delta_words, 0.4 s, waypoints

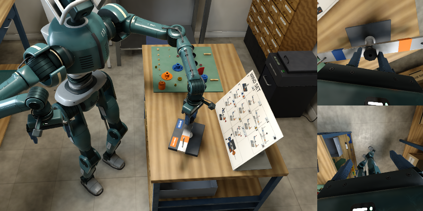R -369 882 633, 0 100 -1, -96 -1 -27, 110. L 192 1029 859, 1 100 -1, -64 0 -77, 46. Base. Camera 1182, 3 74 67, 100 -4 0

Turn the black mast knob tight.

R right 0 L right 0 ccw 50 tipleft 1
